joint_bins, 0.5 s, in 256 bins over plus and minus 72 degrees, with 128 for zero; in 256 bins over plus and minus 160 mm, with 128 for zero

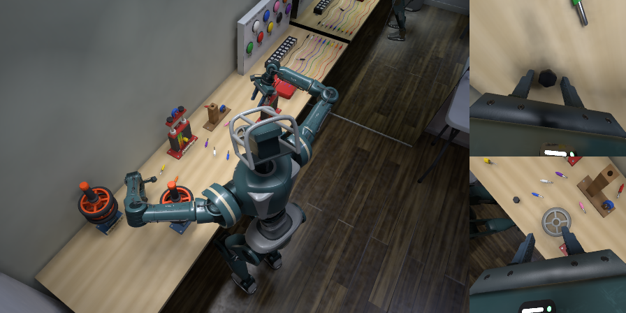R joints 135 76 -120 101 -58 87 -53, 417 -347 301, 9 41 -91, 98 -22 0, 54. L joints 94 55 -122 82 97 -61 89, 494 380 24, 1 -1 -100, -90 44 -2, 54. Torso joints 371. Base. Camera -439 556 1521, 44 -38 -81, -67 -74 -1

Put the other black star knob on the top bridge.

128 128 128 128 128 128 128 125 128 128 128 128 128 128 128 0 128 128 128 128
